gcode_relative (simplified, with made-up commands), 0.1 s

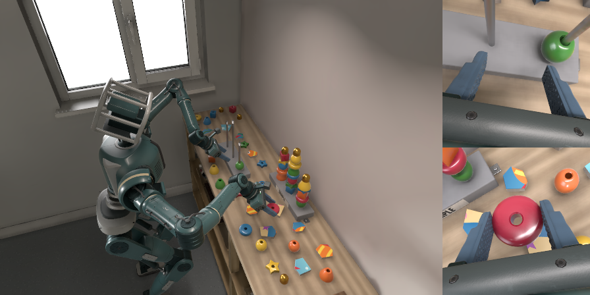R 550 -364 149, 66 -23 -72, -33 -95 0, 54. L 491 82 97, 70 -4 -71, -5 -100 0, 66. Base. Camera 111 -1122 1166, 22 75 -63, 95 -30 -3

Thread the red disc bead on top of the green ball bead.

T1 G91 G1 X-2.6 Y18.1 Z4.9 A0.2 B0.0 C1.1 S44.5
T2 G91 G1 X-1.4 Y22.9 Z-0.7 A-0.1 B0.0 C1.4 S66.0
